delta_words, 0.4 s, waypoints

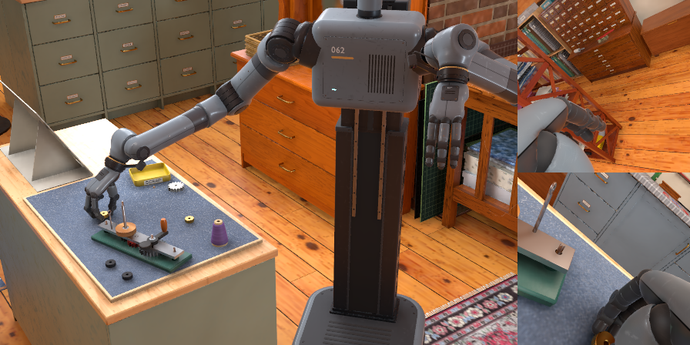R -486 1066 1857, 0 100 0, -80 0 -61, 17, tips 17 30 123, 25 62 124, 6 66 124, -14 43 57. L 352 652 1368, 1 100 0, 28 0 96, 96, tips 17 13 122, 29 -106 123, 6 -107 125, -18 -107 121. Base. Camera 1094, -1 45 89, 100 3 0

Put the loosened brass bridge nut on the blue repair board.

R right 0 tipaway 0 open 6t500497500i500502500m500503500r500499501 L left 1 ccw 1 B500500500
